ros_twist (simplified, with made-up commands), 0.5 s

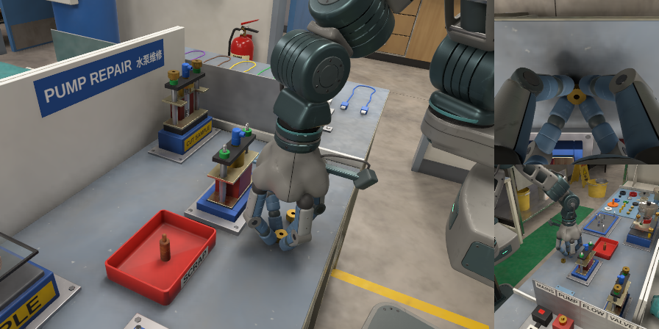R 374 308 19, 0 0 -100, 54 84 0, 16, tips 0 -17 157, 17 0 158, 0 17 158, -17 0 157. Camera 186 699 408, 47 -70 -54, -80 -60 7

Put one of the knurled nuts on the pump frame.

twist: {linear: {x: 0.002, y: -0.001, z: 0.064}, angular: {x: 0.00, y: 0.00, z: 0.44}}
gripper: {position: 0.000}
thumb: {thumb_x: 0.000, thumb_y: 0.004, thumb_z: -0.002}
index: {index_x: -0.006, index_y: 0.000, index_z: -0.004}
middle: {middle_x: 0.000, middle_y: -0.006, middle_z: -0.004}
ring: {ring_x: 0.004, ring_y: 0.000, ring_z: -0.002}
